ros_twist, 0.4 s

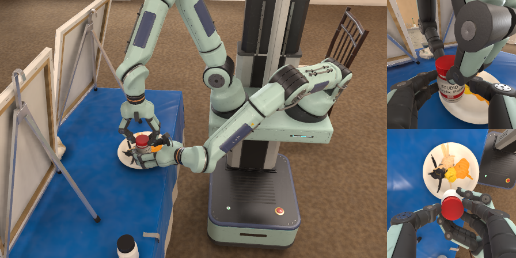R 353 -499 156, 0 0 -100, -13 99 0, 40, tips 0 -32 176, 15 31 178, -15 31 178. L 353 -494 103, -47 -81 -34, -87 50 0, 52, tips 0 38 176, 15 -36 178, -15 -37 178. Camera 1223 -240 969, -75 -6 -65, -7 100 0

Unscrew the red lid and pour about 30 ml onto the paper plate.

right_twist: {linear: {x: 0.001, y: -0.001, z: 0.017}, angular: {x: 0.02, y: 0.00, z: 0.28}}
right_gripper: {position: 0.025}
right_thumb: {thumb_x: 0.000, thumb_y: 0.000, thumb_z: 0.000}
right_index: {index_x: 0.000, index_y: 0.000, index_z: 0.000}
right_middle: {middle_x: 0.000, middle_y: 0.000, middle_z: 0.000}
left_twist: {linear: {x: 0.000, y: 0.000, z: 0.000}, angular: {x: 0.00, y: 0.00, z: 0.00}}
left_gripper: {position: 0.037}
left_thumb: {thumb_x: 0.000, thumb_y: 0.000, thumb_z: 0.000}
left_index: {index_x: 0.000, index_y: 0.000, index_z: 0.000}
left_middle: {middle_x: 0.000, middle_y: 0.000, middle_z: 0.000}
